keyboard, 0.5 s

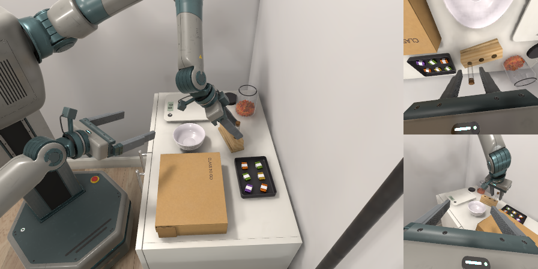R -198 572 600, 60 34 72, 77 0 -64, 125. L 116 674 686, 57 82 7, -12 0 99, 52. Camera 765, 0 71 70, 100 0 0

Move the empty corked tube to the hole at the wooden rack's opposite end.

L> a40 r76 s5 z15
